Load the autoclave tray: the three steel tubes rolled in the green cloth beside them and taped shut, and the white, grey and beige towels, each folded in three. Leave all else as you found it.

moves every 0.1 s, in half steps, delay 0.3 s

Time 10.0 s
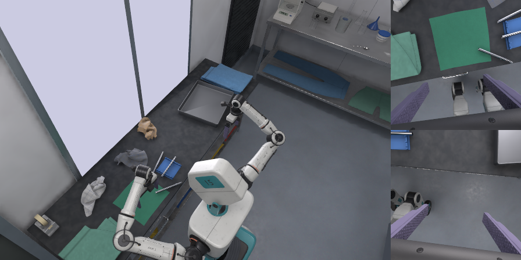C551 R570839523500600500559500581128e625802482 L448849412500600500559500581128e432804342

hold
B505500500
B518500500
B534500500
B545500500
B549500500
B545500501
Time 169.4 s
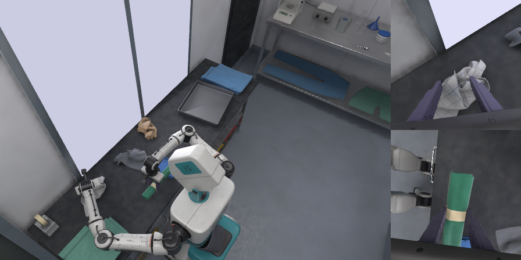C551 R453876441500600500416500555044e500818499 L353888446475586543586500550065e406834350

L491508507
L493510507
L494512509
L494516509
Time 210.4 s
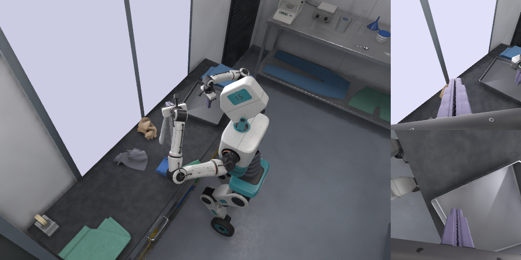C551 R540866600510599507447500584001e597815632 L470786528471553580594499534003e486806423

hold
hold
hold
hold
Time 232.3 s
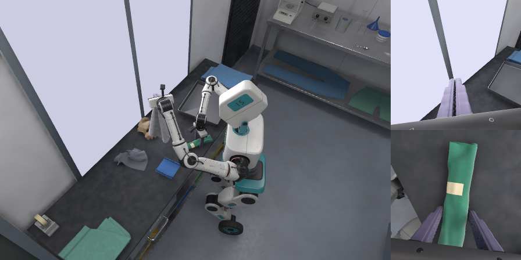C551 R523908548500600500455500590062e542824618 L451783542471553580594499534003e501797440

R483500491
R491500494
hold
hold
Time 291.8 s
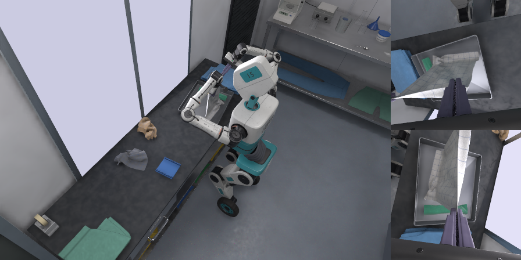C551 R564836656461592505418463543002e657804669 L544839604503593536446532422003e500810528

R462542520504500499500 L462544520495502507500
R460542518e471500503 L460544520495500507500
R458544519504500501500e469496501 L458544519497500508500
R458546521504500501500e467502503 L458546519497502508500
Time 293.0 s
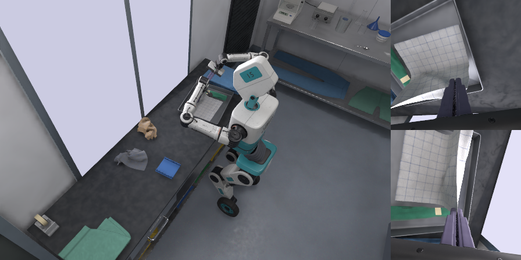C551 R537864668464593511416463540002e636807672 L518868616489596526440515421003e499823531

R469534515 L469536515497502506500
R471532513502500500500 L471530513497502506500
R475528514 L474528512497502506500
R478524510502500500500 L476526510497502506500
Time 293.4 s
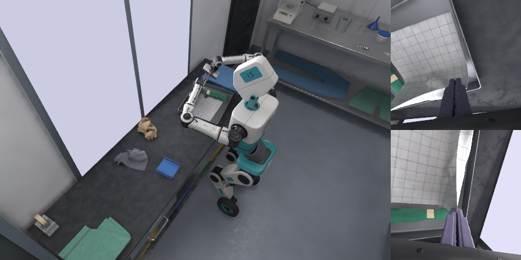C551 R530872671465593513416463539002e628809671 L510877620486596523439510421003e499826533

R480520509e479498494 L480520509
R485518508502500500500e481498495 L485518508499500504500
R487512506502500500500e486504498 L487514506
R491512505 L491510505
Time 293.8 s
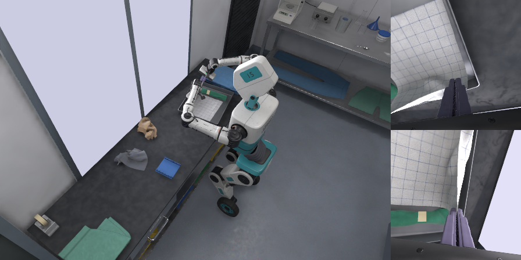C551 R524879674466593514416463539002e622812671 L504883622482596521437505422003e500828535

hold
hold
R500500500 L500500500
L500500500498500502500
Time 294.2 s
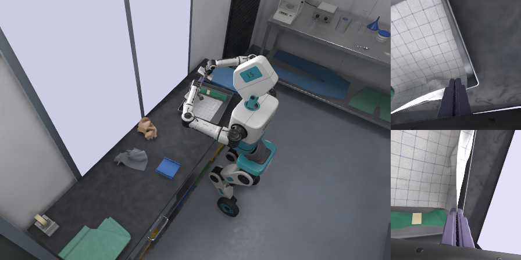C551 R521882675466593515416463538002e619812670 L501886624481596520437504422003e501829536

hold
hold
hold
R507504497502500500500 L504502499498502498500
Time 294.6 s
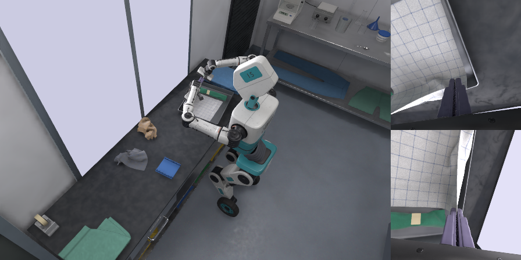C551 R521882675466593515416462538002e619813670 L501887624480596520437503422003e501829536

R515508496502500502500 L509504497498504498500
R519508495503500505500 L513506494496504499500
R521510494503500505500 L515508492494504499500
R522512492501500506500 L517510493494504497500
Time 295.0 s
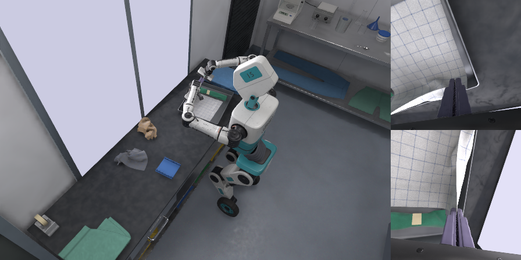C551 R522883675465592516416462538002e619813670 L501887624481596519437503423003e501829537

R522514490501500506500 L515512492494504497500
R524516490501500504500 L518512491496506497500
R522518490501500504500 L518514491496504499500
R522522490501500504500 L518518491494504499500
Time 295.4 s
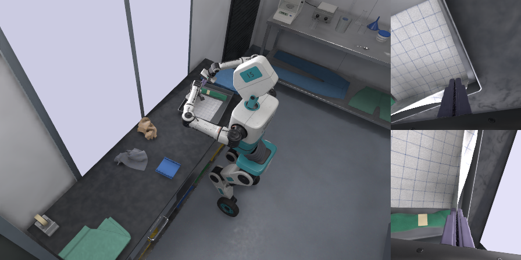C551 R526885673461591517418458538002e626814672 L505889622483597517434501425003e502830537

R524524490503500505500 L520522489494504497500
R522522490503500505500 L518522489496504497500
R520522489501500504500 L516520491496504499500
R518522491501500504500 L515520492494504499500
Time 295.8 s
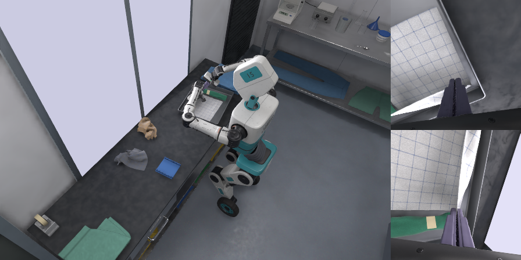C551 R531889671458589519419454537002e632816673 L509892620485598514432500427003e502831538

R515524492503500505500 L515520494494504497500
R515524494503500505500 L511520494496504497500
R513522494501500504500 L509520493496504497500
R511520494501500504500 L509520495496504499500
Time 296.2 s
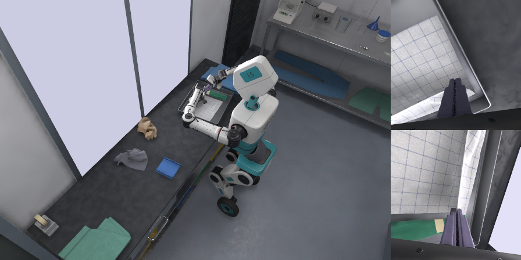C551 R535894669455587520421451536002e637819674 L512896618486598511430498429003e502834538

R511522496503500507500e512506500 L509520495496504499500
R511522496505500507500e512508500 L507520495494506497500
R509518495505500509500 L507518497493506495500
R507518497503500507500 L507514497492506497500
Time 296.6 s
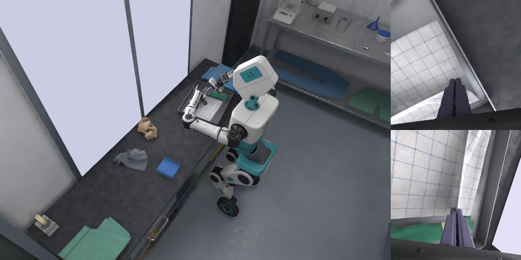C551 R539899668452585522423447535002e640821675 L515901617489599508428497431003e503836539

R504514499503500507500 L507510497494506497500
R502508498 L502506498
hold
hold
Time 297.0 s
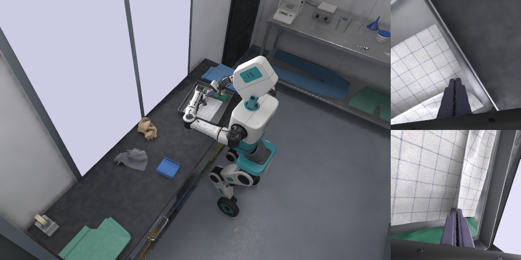C551 R540903667447582524426442534002e643824675 L516905616492600504425496434003e504838541

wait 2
L502500498
L507500495
L509500493
L512500492
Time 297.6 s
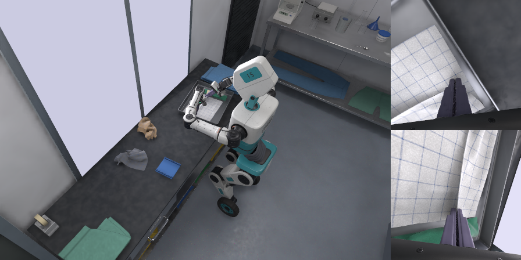C551 R541904667447581525426441534002e643825675 L517905616492600504424497435003e504838541

L509500493
L507500495
hold
L502500498
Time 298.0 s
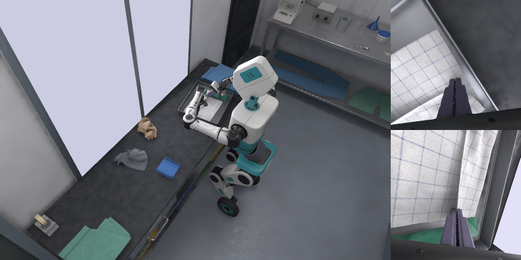C551 R540904667447581525426441534002e643825675 L519905615492600504424497435003e504838540

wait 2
R500500500500500500515 L500500500500500500514
R500500500500500500505 L500500500500500500505
R500498500500500500508 L500500500500500500507
hold
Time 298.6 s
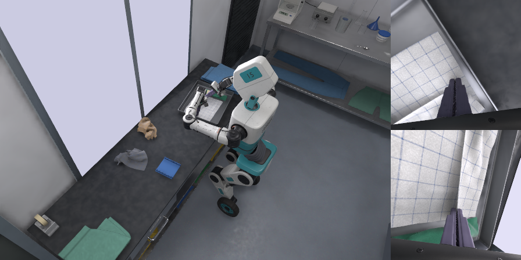C551 R541904667447581525426441534002e643825675 L519905614492600504424497435003e503839540

R500498500500500500509
R500496500 L500500500500500500509
L500498500500500500506
R502494500 L500494500
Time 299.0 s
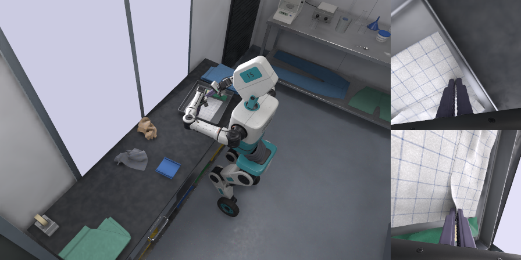C551 R541904667447581525426441534013e643825675 L519905614492600504424497435008e503839540

R504492499500500500503 L500490500
R507490497 L502486500e500484502
R511488496 L502482498
R513486494 L502476498500500500503
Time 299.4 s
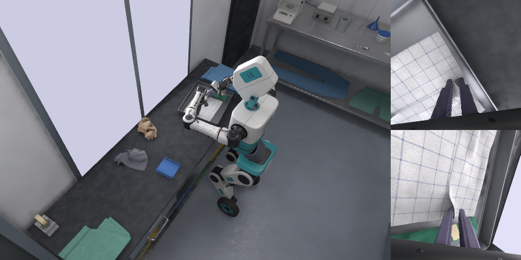C551 R541903667447581524426441534017e644824675 L519904614492600504424497435015e503838540

R514486492 L500476498500500500504
R515486492 L500476498
R515486492500500500503 L502478498
R514488492 L502480498
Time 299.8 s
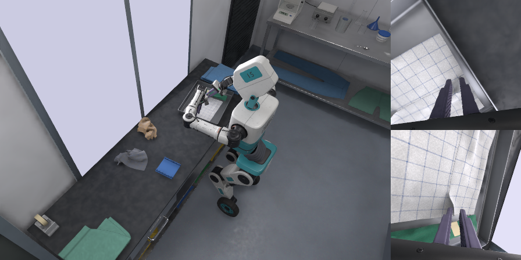C551 R543900666447581524426441534016e646823675 L520901614492600504424497435018e503835540

R513490494 L502484498
R511492496 L502490498
R509494493 L502494498500496500503
R509494493498500498500 L502494498500494500500
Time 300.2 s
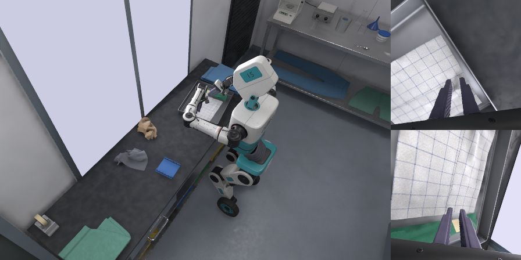C551 R547897664446581525427441534016e650823674 L520895614492600504424497435019e503833540

R511494496 L505494497500492500500
R511494494499500496500 L507496497500488500500
R509494493497500495503 L507496497500484500500
R509494493497500495500 L507494497500482500500
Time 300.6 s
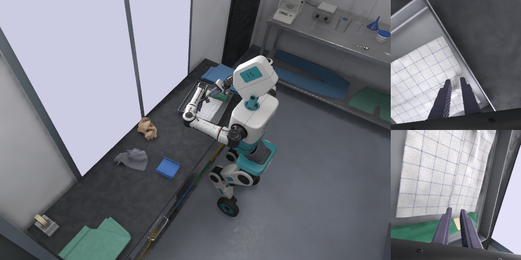C551 R549895663447581524426442534019e652823674 L521894613492600504426497433022e503832540

R511494494497500493500 L507494495500480498500
R511494494497500493500 L509496495500478498500
R509494493497500493500 L509496495500476498500
R511496494495502491500 L511496496500474498500
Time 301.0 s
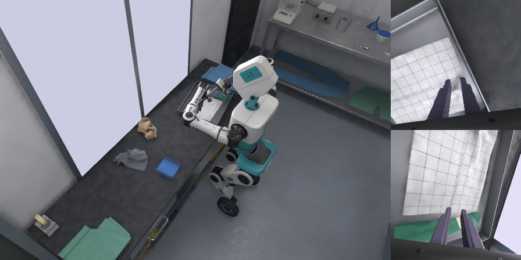C551 R551894662450584523424445535022e653822674 L522893613492600503435497424022e503832540

R511496494495502491500 L511496494500472498500
R511496494495500491500 L511496494500470500500
R511496494495500491500 L511496494500468500503
R511496494495500491500 L511498494502468498500
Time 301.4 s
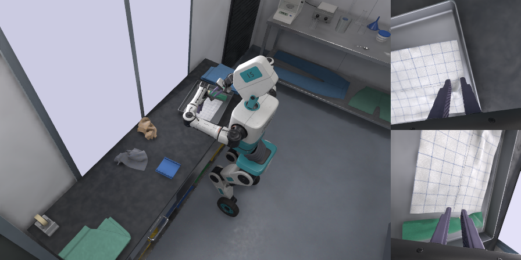C551 R554893661455587521421451537022e653820674 L524892612493600502451498413022e503832540

R511496494495500491500 L511498494502466498500
R511496494496502489500 L511496494500466498500
R511496494496502489503 L511496494500466498500e500494500
R511496494494500489500 L511498494500464498500
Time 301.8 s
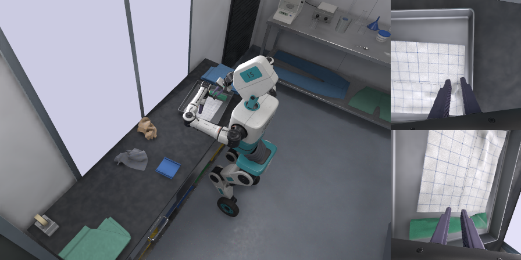C551 R556892659461590518418457538022e652819674 L527891610493600501473500404022e503833540

R509496493494500489500 L511498494500462498500
R511498494496500489500 L513498494500464498500
R511498494496500489500 L513496494500464498500
R511496494494502489500 L513498494500464498500
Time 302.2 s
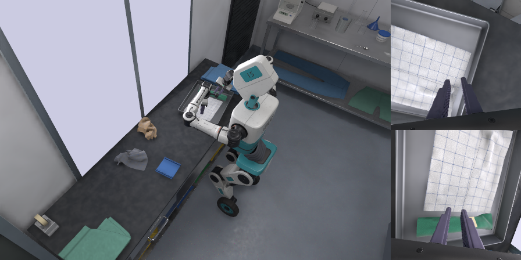C551 R559891658469594514415466541022e650817674 L529890609494600500500500400025e503832540

R509496493493502491500 L511498494500464498500
R509498493495500491500 L511498494500464498500
R509496493496500489500 L511498494500464498503
R509496493494500489500 L511498494502464498500
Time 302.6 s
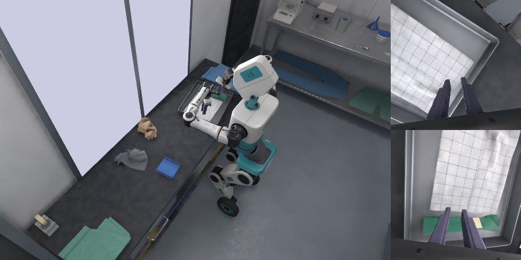C551 R561891656477597511413474542025e647816674 L532890608496600499528501404025e504833541

R509496495493500491500 L511498496502466498500
R509498495495500491500 L511498496500468498500
R509498495495500491503 L511498496500468498500e501496504
R509498495495502491500e489488496 L511498496500470498500e500494498
